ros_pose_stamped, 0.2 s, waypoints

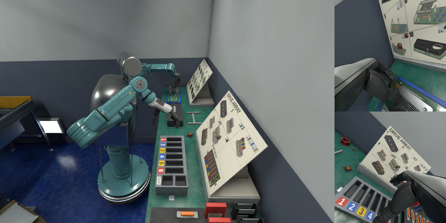R 339 -419 241, 0 0 -100, 94 -35 0, 96, tips 15 -12 123, 21 106 124, 4 106 125. L 591 444 71, 1 -1 -100, -59 -81 0, 24, tips 16 -27 124, 24 -67 126, 6 -66 125. Base. Camera 255 -1069 701, 13 85 -52, 99 -17 -3
right_pose: {position: {x: 0.3389, y: -0.4194, z: 0.2408}, orientation: {x: 0.821, y: 0.571, z: 0.000, w: 0.001}}
right_gripper: {position: 0.0960}
right_thumb: {thumb_x: 0.0150, thumb_y: -0.0120, thumb_z: 0.1231}
right_index: {index_x: 0.0212, index_y: 0.1057, index_z: 0.1242}
right_middle: {middle_x: 0.0040, middle_y: 0.1063, middle_z: 0.1253}
left_pose: {position: {x: 0.5906, y: 0.4441, z: 0.0706}, orientation: {x: 0.951, y: -0.310, z: 0.005, w: 0.004}}
left_gripper: {position: 0.0244}
left_thumb: {thumb_x: 0.0156, thumb_y: -0.0268, thumb_z: 0.1240}
left_index: {index_x: 0.0241, index_y: -0.0668, index_z: 0.1257}
left_middle: {middle_x: 0.0059, middle_y: -0.0657, middle_z: 0.1252}
base: {forward: 0.0000, left: 0.0000, turn_left: 0.000}

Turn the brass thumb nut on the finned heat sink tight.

right_pose: {position: {x: 0.3395, y: -0.4192, z: 0.2409}, orientation: {x: 0.821, y: 0.571, z: 0.001, w: 0.000}}
right_index: {index_x: 0.0212, index_y: 0.1056, index_z: 0.1243}
left_pose: {position: {x: 0.5902, y: 0.4437, z: 0.0700}, orientation: {x: 0.999, y: -0.044, z: 0.000, w: 0.005}}
left_thumb: {thumb_x: 0.0155, thumb_y: -0.0267, thumb_z: 0.1238}
left_index: {index_x: 0.0241, index_y: -0.0669, index_z: 0.1256}
left_middle: {middle_x: 0.0059, middle_y: -0.0657, middle_z: 0.1251}
base: {forward: -0.0001, left: -0.0007, turn_left: 0.000}
